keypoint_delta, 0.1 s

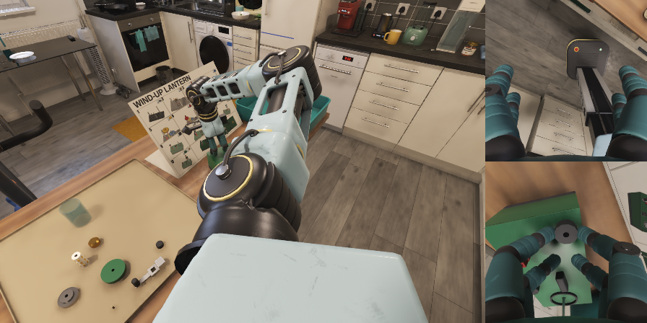R -86 523 613, 14 99 5, -39 0 92, 21, tips 19 -18 132, 19 19 132, -19 14 131, -19 -15 130. L -303 279 -275, 0 100 0, 12 0 99, 112, tips 19 66 131, 19 -66 131, -19 -66 131, -19 66 131. Base. Head -83 44. Camera 623, 0 69 72, 100 0 0

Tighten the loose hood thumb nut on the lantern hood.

R500501501478499492522499461t500516492i500474486m500480489r500520489 L500500501 B500500500 E501500
